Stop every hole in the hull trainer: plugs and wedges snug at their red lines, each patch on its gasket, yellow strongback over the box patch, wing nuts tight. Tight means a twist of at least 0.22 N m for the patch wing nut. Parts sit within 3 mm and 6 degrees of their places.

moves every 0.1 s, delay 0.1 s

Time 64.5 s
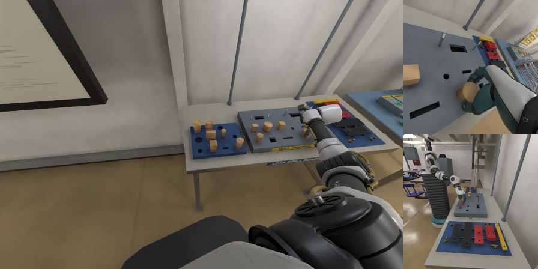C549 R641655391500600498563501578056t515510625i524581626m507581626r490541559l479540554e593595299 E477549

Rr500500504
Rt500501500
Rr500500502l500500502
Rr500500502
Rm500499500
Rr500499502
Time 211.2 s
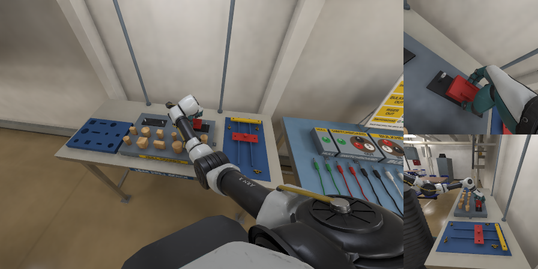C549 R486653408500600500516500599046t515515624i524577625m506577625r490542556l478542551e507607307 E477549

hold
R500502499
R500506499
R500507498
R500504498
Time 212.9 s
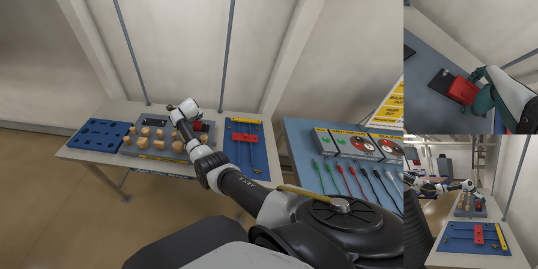C549 R486656408500600500516500599068t515505624i524588625m506588625r490540561l478540555e507607307 E477549

Rr500500502
Rr500500502l500500502
Rr500500502
Rr500500502l500500501
R500496499r500500502
R500485499
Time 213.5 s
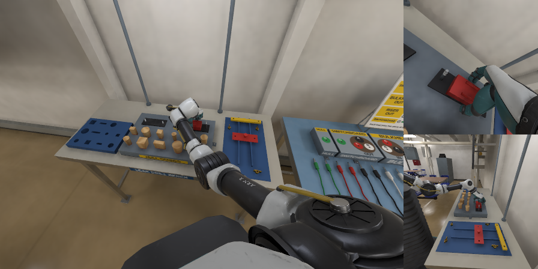C549 R486656408500600500516500599067t515506624i524588625m506588625r490540565l478539559e507607307 E477549

R504473498
R520468495
R538472491
R552482488
R559491487
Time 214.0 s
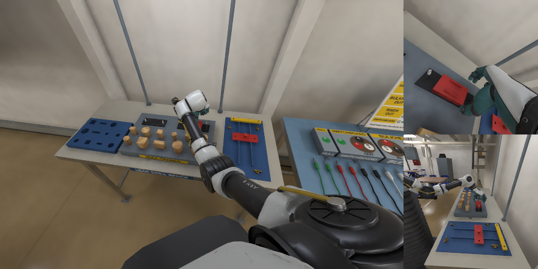C549 R500644406500600500516500599067t515506624i524588625m506588625r490540566l478539559e515613305 E477549

R561497487
R561497487
R561498486
R560498486
R561498486
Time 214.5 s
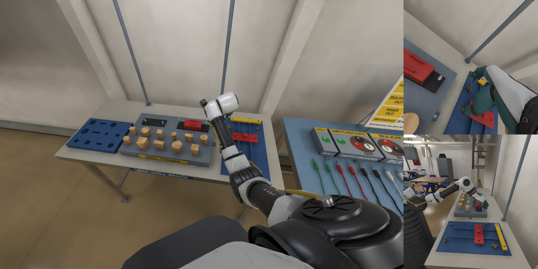C549 R531644399500600500515500599067t515506624i524588625m506588625r490540566l478539559e541621300 E477549

R560500487
R559507487
R553516488
R537529491
R520539495
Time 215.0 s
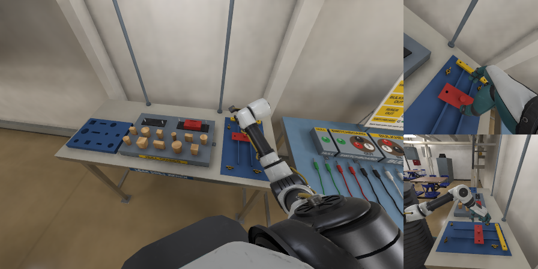C549 R558651394500600500515500599067t515506624i524588625m506588625r490540566l478539559e569619293 E477549

R506538497
R500527499
R499513499
R500504499
hold
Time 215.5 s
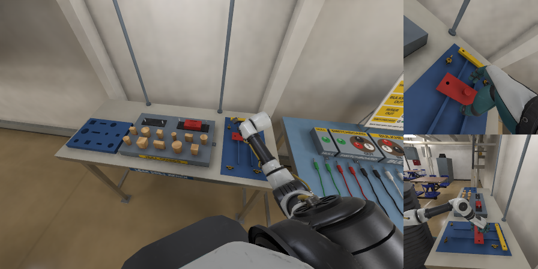C549 R560663394500600500515500599067t515506624i524588625m506588625r490540566l478539559e568621290 E477549

hold
hold
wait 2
R498498500
hold
R499498500
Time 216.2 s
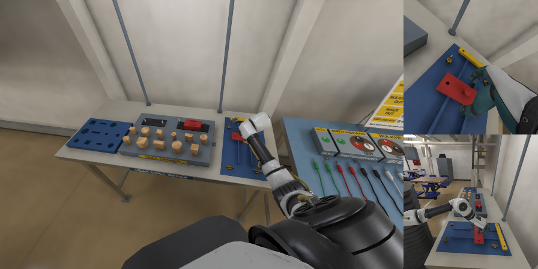C549 R560663394500600500515500599067t515506624i524588625m506588625r490540566l478539559e568621290 E477549

hold
hold
R499503500
R498507500
R498510499
R499511499
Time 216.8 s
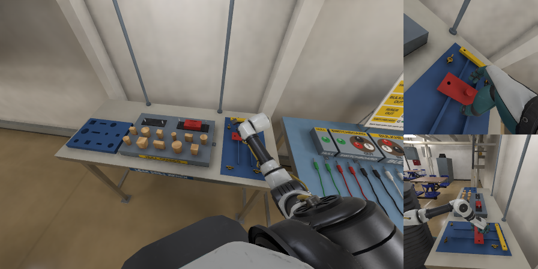C549 R560666394500600500515500599067t515506624i524588625m506588625r490540566l478539559e566622290 E477549

R500510499
R499506499
R499502499
hold
hold
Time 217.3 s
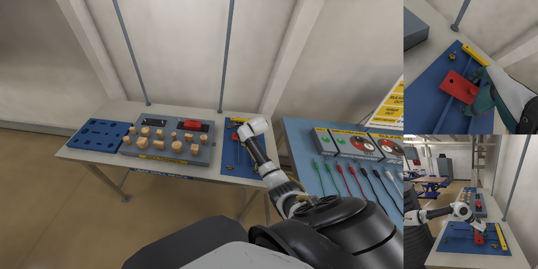C549 R560670394500600500515500599067t515506624i524588625m506588625r490540566l478539559e565623290 E477549

Rt500505500i500495500m500495500
hold
Rt500505500i500495500m500495500
Rt500504500i500495500m500495500
Rt500504500i500495500m500495500
Rt500504500i500495500m500495500
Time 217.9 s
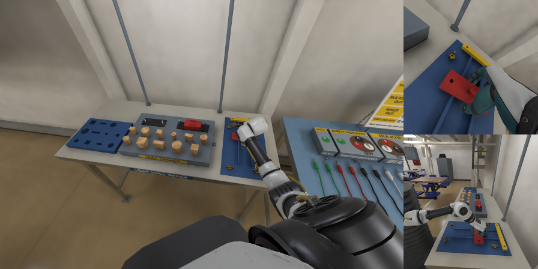C549 R560670394500600500515500599053t515512624i524580625m506580626r490540566l478539559e565623290 E477549

Rt500503500i500499500m500498500
Rt501510500i499496500m500496499r500501498l501500498
Rt501517498i499493499m500493498r500500497
Rt501518498i499492499m500492498r500500497l501500497
Rt501519497i499490499m499490498r500500497
Rt501518497r500500497l500500498
Rr500500497l500500498
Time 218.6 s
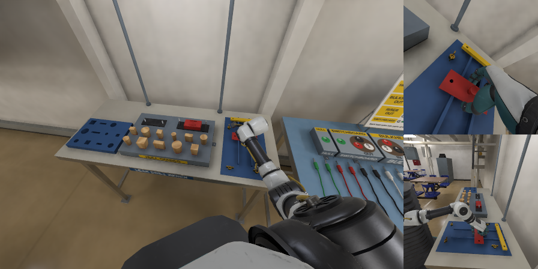C549 R560670394500600500515500599051t515513624i523579625m506579625r490540561l479539555e565623290 E477549

Rr500500497l500501498
hold
Ri500491499m500491498r500501497l500501498
R500493499
R500484499
R499472499r500501499l500501498
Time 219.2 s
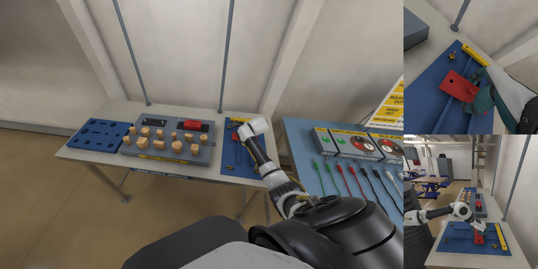C549 R560668394500600500515500599051t515513624i524579626m506579625r490541557l478541552e566622290 E477549

R499461499
R496453500
R490447502r499501499
R477453506500502500500
R461465511500505500500
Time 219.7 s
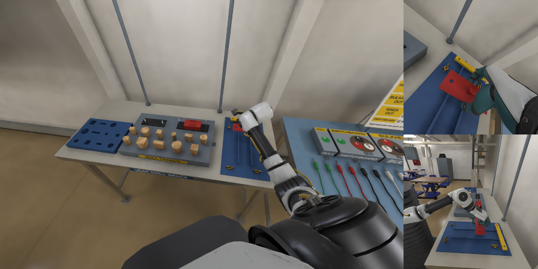C549 R556646395500600500517500599051t515513624i524579626m506579625r490542556l478542551e567619295 E477549

R449481514500508500500
R444491515500511500500
R443496515500512500500
R444497515500512500500
R449497513500510500500
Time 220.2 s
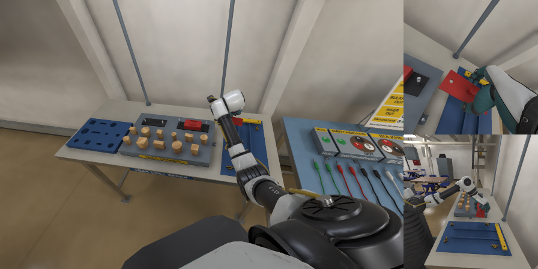C549 R529642403500600500534500594051t515513624i524579626m506579625r490542556l478542551e534618304 E477549

R454497511500508500500
R464497508501505500500
R472497506501503500500
R482497503
hold
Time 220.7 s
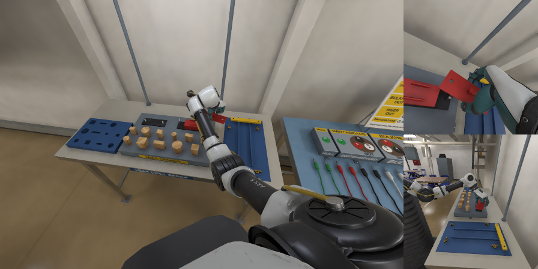C549 R512642408500600500543500591051t515513624i524579626m506579625r490542556l478542551e519612308 E477549

R498497499
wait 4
R500497498
hold
hold
hold
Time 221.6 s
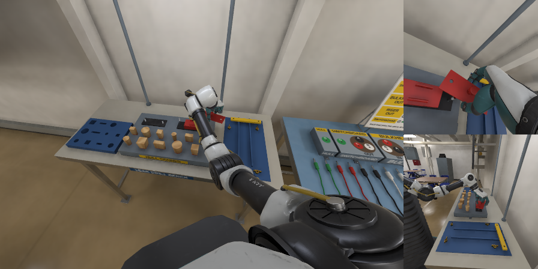C549 R512642408500600500542500591051t515513624i524579626m506579625r490542556l478542551e518612308 E477549

B502502503
B509508513
B519516526
B528523537
R493500503 B534529545
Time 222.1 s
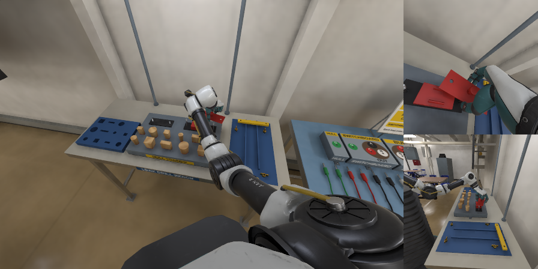C549 R510641408499600500542500591051t515513624i524579626m506579625r490542556l478542551e515611310 E477549

B537532550
B537533551
B534530547
B529525541
B521518530
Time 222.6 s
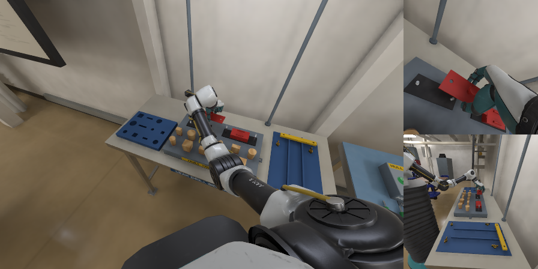C549 R512642407500600500542500591051t515513624i524579626m506579625r490542556l478542551e520612307 E477549

B511510516
hold
hold
hold
hold
